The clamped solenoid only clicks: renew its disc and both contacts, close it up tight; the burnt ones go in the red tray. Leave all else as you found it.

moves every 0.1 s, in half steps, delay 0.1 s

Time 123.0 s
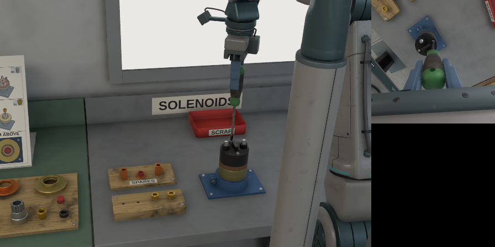C527 R531616519500600500497500600032e564543439

R498504500500376500500
R500504498500376502500
R500504498500378502500
R500504498500380500500
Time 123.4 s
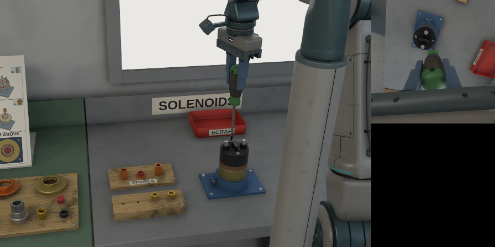C527 R531616519500600500424500565032e566543439

R498504500500388500500
R500504500498402500500
R500504500498438500500
hold
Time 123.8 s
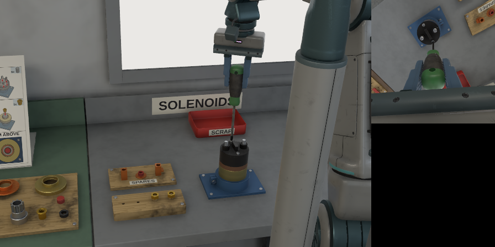C527 R531615519500600500400500510032e567543440

hold
hold
R500496498
R500490498500504500500
R500488498500536500500
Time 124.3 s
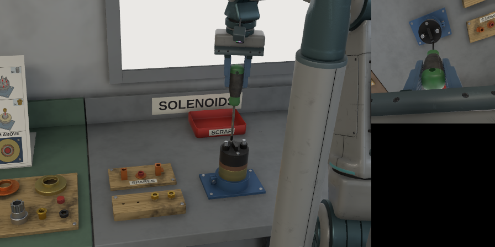C527 R531615519501600500400501505032e567543440

R500494500500572500500
R498498502500600500500
R500500502500612500500
R500498500500618500500
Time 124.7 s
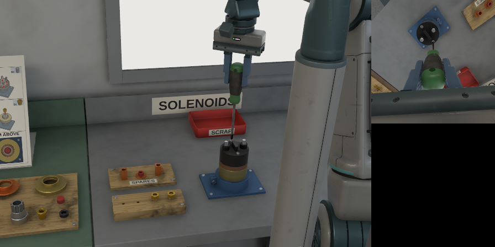C527 R531614519501600500421501562032e566543439

R500498500500618502500
R500500502500620500500
R500500502500620500500
R500500502500620500500
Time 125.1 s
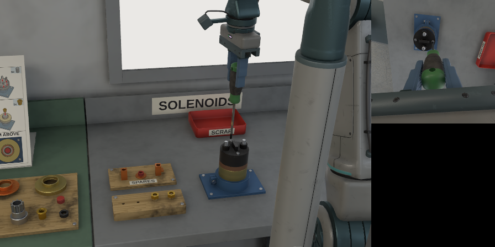C527 R531614519500600500492500600032e564543439

R500498500500620500500
R502500500500620500500
R500500500500620500500
R502500500500620500500
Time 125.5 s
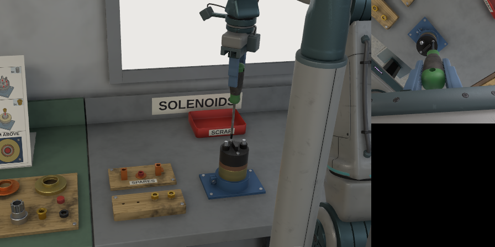C527 R531614519500600500560500580032e563543438

R502498500500620500500
R502500500500620500500
R500500500500620500500
R500500500500620502500
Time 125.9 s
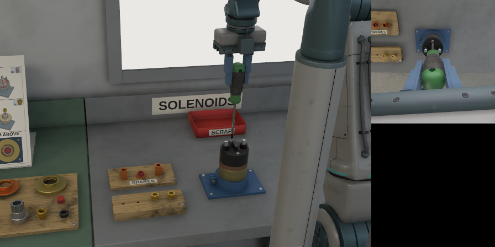C527 R531614519501600500600499499032e561543437

R500498500500620502500
R502498498500620500500
R502500498500620500500
R500500498500620500500
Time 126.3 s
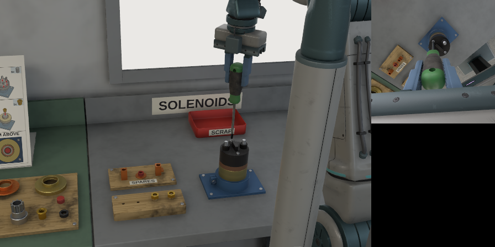C527 R531614519500600500567500426032e560543437

R500500500500620500500
R500498500500610500500
R500500500500596500500
R502502498500560500500
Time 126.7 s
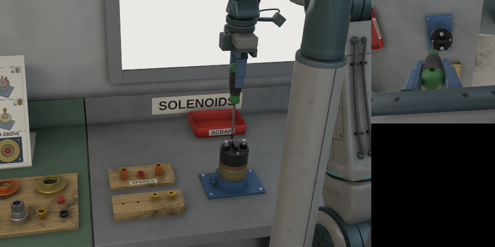C527 R531614519500600500498500400032e558543436

R500508498
R500510500
R500510500500494500500
R502506500500464500500
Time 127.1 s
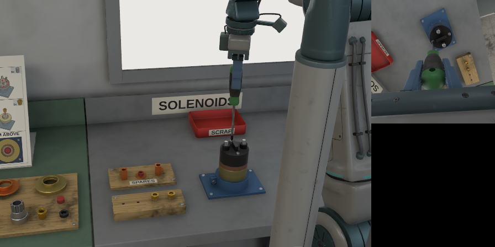C527 R531615519500600500487500401032e558543436

R502504500500430500500
R502504502500400500500
R500504502500386498500
R500504502500380498500
